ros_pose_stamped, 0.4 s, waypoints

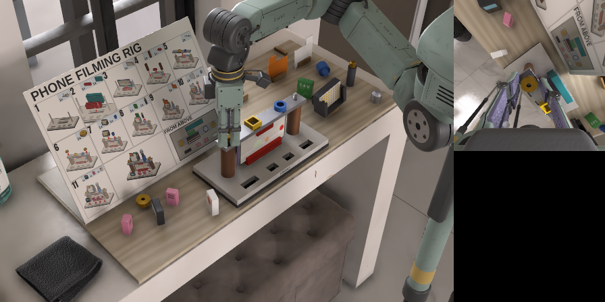R 537 286 157, 0 0 -100, 83 -55 0, 38. Base. Camera -235 953 1039, 56 -48 -68, -65 -76 0
pose: {position: {x: 0.5375, y: 0.2856, z: 0.1569}, orientation: {x: -0.882, y: -0.472, z: -0.001, w: 0.000}}
gripper: {position: 0.0383}
base: {forward: 0.0000, left: 0.0000, turn_left: 0.000}

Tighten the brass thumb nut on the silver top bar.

pose: {position: {x: 0.5372, y: 0.2861, z: 0.1571}, orientation: {x: -0.900, y: -0.436, z: 0.000, w: 0.002}}
gripper: {position: 0.0178}
base: {forward: -0.0003, left: 0.0003, turn_left: 0.000}
